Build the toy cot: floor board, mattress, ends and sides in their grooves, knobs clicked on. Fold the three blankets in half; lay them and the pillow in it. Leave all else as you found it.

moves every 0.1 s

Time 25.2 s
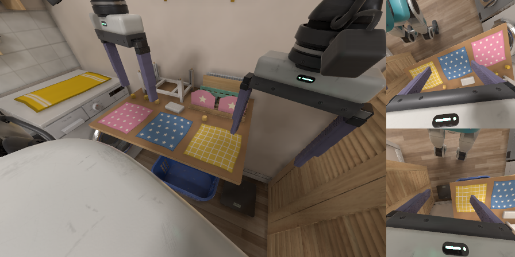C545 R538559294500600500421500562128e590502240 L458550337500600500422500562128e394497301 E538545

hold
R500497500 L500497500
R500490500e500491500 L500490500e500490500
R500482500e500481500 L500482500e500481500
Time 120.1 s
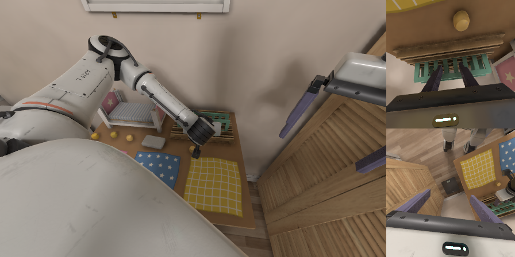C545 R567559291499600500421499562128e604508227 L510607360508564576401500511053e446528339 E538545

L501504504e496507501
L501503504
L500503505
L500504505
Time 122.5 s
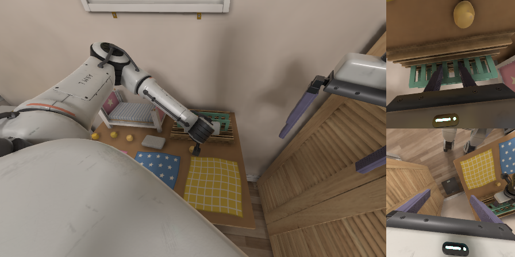C545 R567559291499600500421499562128e604508227 L510611365508564576401500511046e444531340 E538545

L500492500
L500485500
L500479500
L500475500
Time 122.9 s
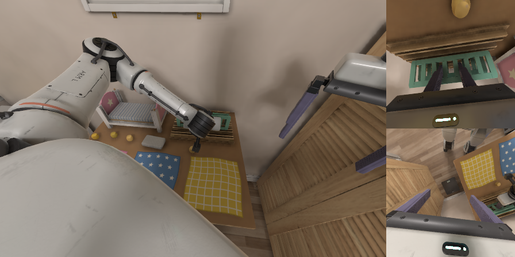C545 R567559291499600500421499562128e604508227 L510605365508564576401500511046e442529339 E538545

L501470501e494483497
L500469501e491482497
L500469501e490485497
L500470502e493486496
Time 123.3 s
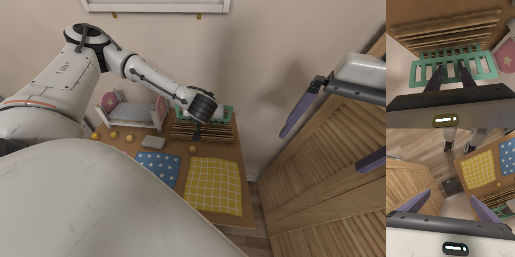C545 R567559291499600500421499562128e604508227 L511590366509564576401500511046e438522338 E538545

L500472504
L501474509
L500476516
L499478523
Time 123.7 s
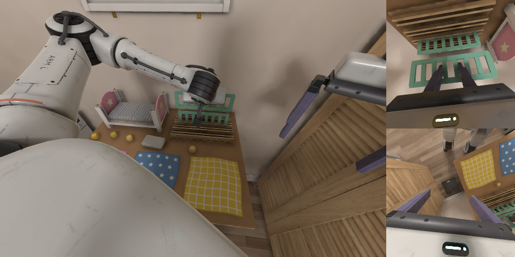C545 R567559291499600500421499562128e604507227 L510579371508565576401500511046e434517336 E538545

L498480527
L497482528
L496485527e489497497
L493489524e488498497
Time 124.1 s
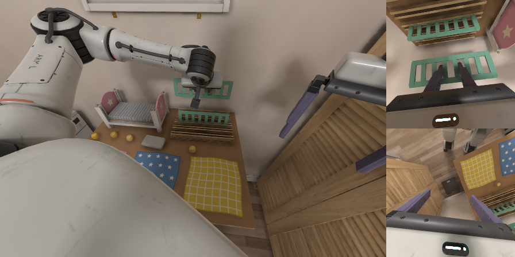C545 R567559291499600500421499562128e604508227 L509572383508565576401500511046e430516335 E538545

L488492520e485500496
L482494518e480503495
L476494517e475506493
L472495517e471507491
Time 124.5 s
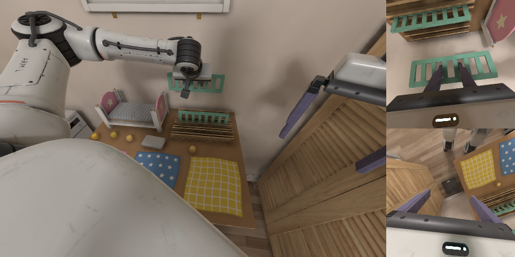C545 R567559291499600500421499562128e604507227 L500569391509564576401500511046e421518333 E538545

L470497516
L470497513
L470498511
L471499509
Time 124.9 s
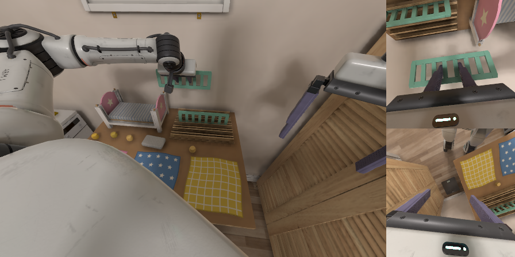C545 R567559291499600500421499562128e604508227 L487568397508564576401500511046e409523328 E538545

L472499508
L472500508
L471500508
L470500507
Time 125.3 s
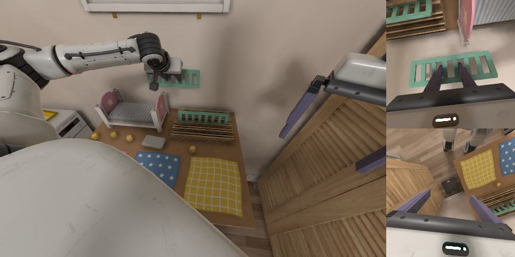C545 R567559291499600500421499562128e604508227 L476568400508564576401500511046e400529322 E538545

L470500507
L470500507
L470500507
L470501506
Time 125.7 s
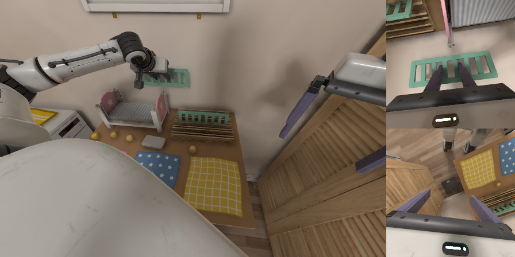C545 R567559291499600500421499562128e604508227 L461569403508564576401500511046e392535315 E538545

L470500506
L469500506
L470501506
L470501505e490518484
